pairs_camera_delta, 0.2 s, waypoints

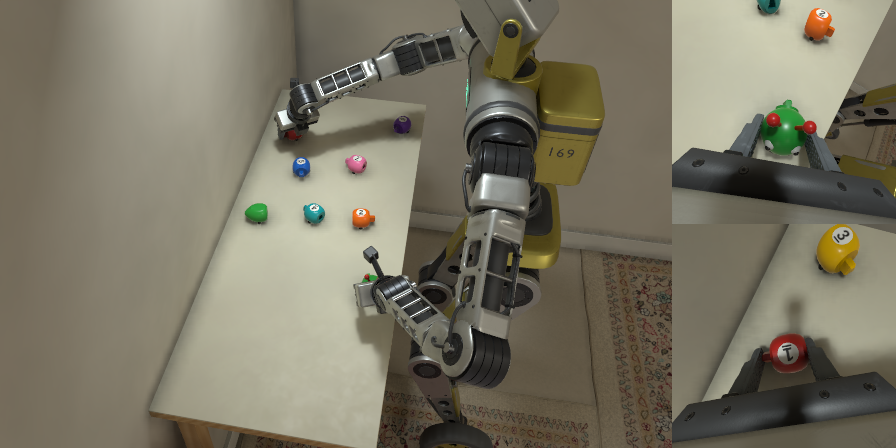R -126 -262 1809, -22 27 94, 90 -32 30, 55. L 82 143 1425, -16 4 99, 97 -17 16, 55. Base. Camera 1898, 0 -69 -73

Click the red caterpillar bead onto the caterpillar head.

R: position x=-2 y=-6 z=-61 rotation rx=+0.0 ry=-14.4 rz=-15.2 grip=-14 | L: position x=+0 y=+0 z=-1 rotation rx=-0.2 ry=-0.5 rz=-0.7 grip=-13 | base forward=+0 left=+0 turn_left=+0.0
